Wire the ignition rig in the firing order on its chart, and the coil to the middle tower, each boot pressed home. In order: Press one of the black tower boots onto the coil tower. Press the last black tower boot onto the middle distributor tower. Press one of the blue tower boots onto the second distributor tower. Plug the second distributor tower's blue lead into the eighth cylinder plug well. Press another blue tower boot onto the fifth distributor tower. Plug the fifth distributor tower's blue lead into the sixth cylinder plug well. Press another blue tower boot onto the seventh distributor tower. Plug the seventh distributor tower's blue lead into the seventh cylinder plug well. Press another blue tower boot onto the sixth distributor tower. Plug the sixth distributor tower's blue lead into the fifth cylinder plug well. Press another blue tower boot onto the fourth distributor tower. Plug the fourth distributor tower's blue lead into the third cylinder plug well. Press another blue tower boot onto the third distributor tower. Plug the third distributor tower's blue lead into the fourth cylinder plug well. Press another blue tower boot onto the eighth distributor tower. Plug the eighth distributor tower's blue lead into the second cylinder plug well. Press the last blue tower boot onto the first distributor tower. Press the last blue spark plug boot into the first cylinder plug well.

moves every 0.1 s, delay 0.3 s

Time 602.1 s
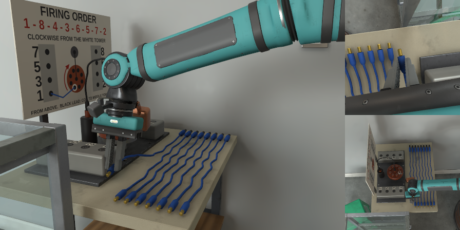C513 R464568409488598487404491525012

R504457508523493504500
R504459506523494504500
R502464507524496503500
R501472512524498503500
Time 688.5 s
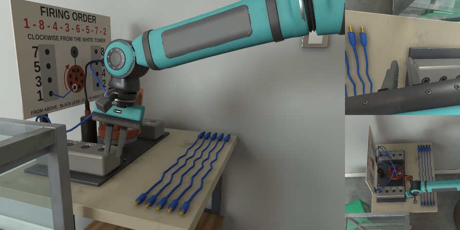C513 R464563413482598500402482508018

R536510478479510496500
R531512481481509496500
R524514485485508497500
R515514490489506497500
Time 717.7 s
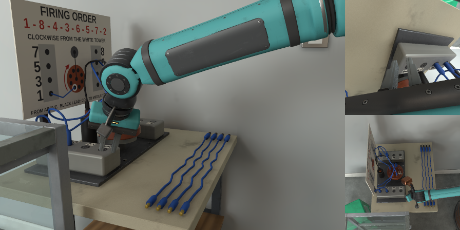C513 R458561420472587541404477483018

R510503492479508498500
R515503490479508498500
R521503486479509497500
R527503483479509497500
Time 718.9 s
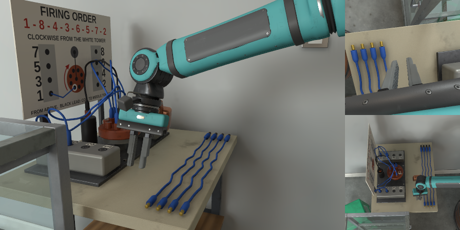C513 R479567405484596475404491527018

R507506496
hold
hold
R501499499
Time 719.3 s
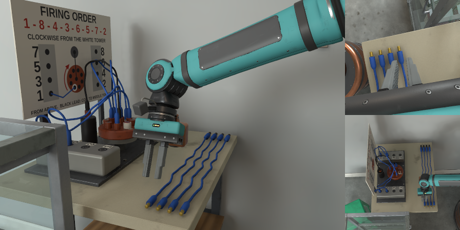C513 R488571399485591462406499534018

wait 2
R500502497
R499507495499500500500
R498514492
R498519490
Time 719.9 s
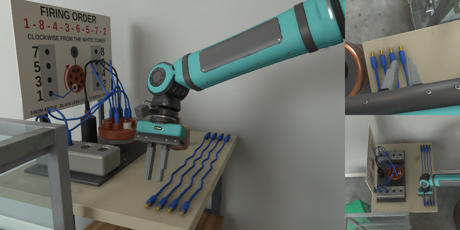C513 R488572399485591461406500534018

R498520491500501500500
R500519494
R500514498
R501510499
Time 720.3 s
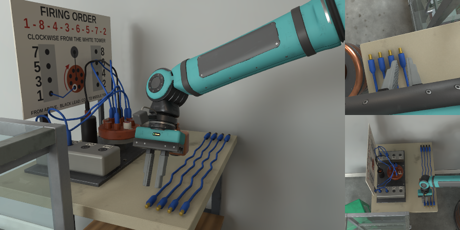C513 R488576397485590460406500534018

hold
R501501499
hold
R501499499501500500482
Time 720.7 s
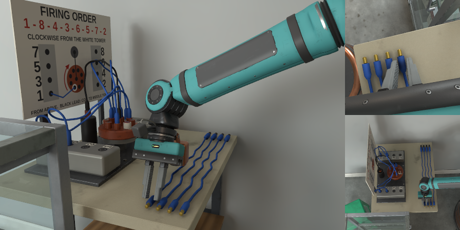C513 R487582396485590460406500535018

hold
hold
hold
hold
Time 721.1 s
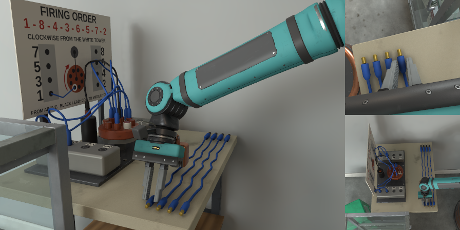C513 R487583396485591460406500535017

hold
R501490501502499500500
R502480503505498500500
R504467508510496499500
R505458512515495499500
R506451518518494499500
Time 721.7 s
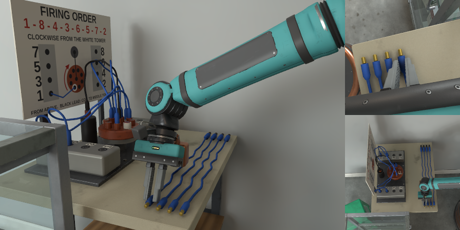C513 R487583396485591461406500535012

R505446521520493499500
R502444522521493499500
R497444521522493499500
R490444520522493500500
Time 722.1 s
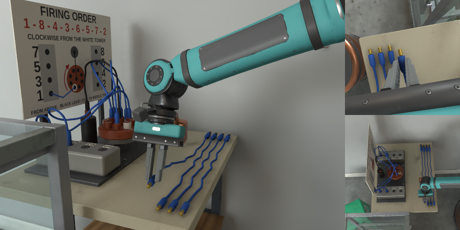C513 R489570400488596474405496529012

R481447520522493500500
R470455523522492500500
R460465528522492500500
R453479535522493500500
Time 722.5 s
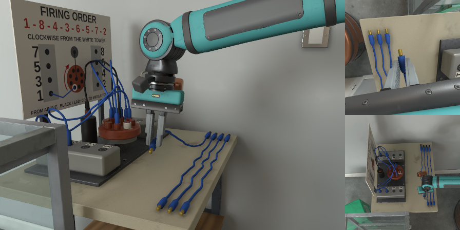C513 R488551408490600498402491520012

R450490541522493500500
R451500545522494499500
R452506548522494499500
R456508551522495499500
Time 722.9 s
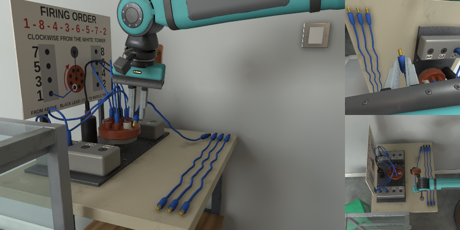C513 R476538417490597523401488508012

R460509553523495499500
R466507554523495499500
R471504555523496499500
R477501556523496499500
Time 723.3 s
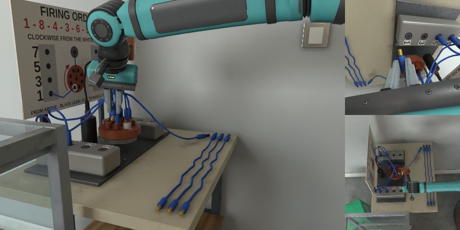C513 R459539434489588546401489498012

R483500556524497499500
R488499556524497500500
R492501555523497500500
R496506551521497500500
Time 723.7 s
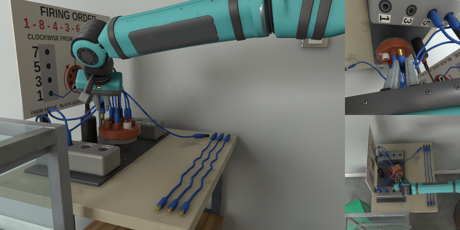C513 R448541453488574567401493490012

R498513544518498499500
R499516531514498499500
R500515520509499499500
R501510510505499500500
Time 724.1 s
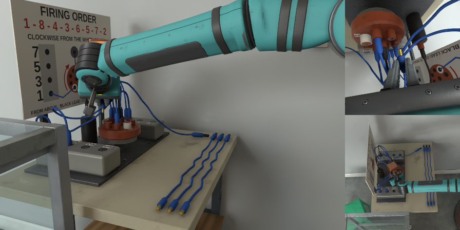C513 R445541472486554583401497485012

R501504504
hold
hold
hold
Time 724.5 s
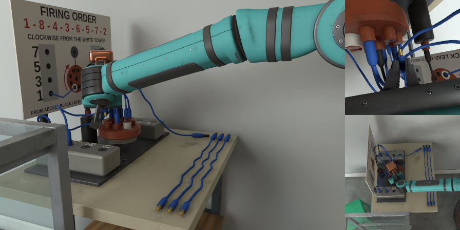C513 R444547481485542589401500483012

hold
R501499499
R501500499
R501502499
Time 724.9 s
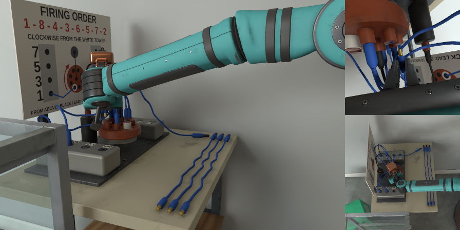C513 R444547481485542589401500483012

R501504499
R501505499
R501506499
R501505500
R500504500
